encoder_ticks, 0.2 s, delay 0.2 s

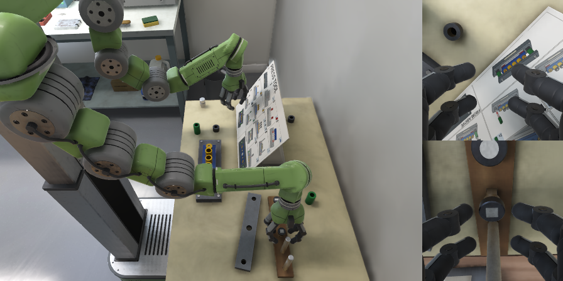R joints -2 26 10 56 128 113 145, 589 -244 62, -1 -26 -97, 100 -1 0, 36, tips 19 -26 147, 18 27 147, -18 26 147, -18 -25 146. L joints 12 -10 39 86 115 154 -36, 451 277 150, 0 0 -100, 75 66 0, 33, tips 19 25 147, 18 -24 146, -18 -24 147, -18 24 146. Torso joints 834. Base. Camera 413 -567 927, -5 64 -77, 100 2 -5
2025,2345,2160,2683,3506,3332,3696,36,19,-26,147,18,27,147,-18,26,147,-18,-25,146,2186,1940,2488,3028,3353,3800,1637,33,19,25,147,18,-24,146,-18,-24,147,-18,24,146,834,0,0,2048

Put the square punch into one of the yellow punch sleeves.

2025,2347,2154,2679,3513,3319,3704,37,19,-26,147,18,27,147,-18,26,146,-18,-26,146,2186,1939,2488,3028,3353,3800,1637,33,19,25,147,18,-24,146,-18,-24,146,-18,24,146,834,0,0,2048
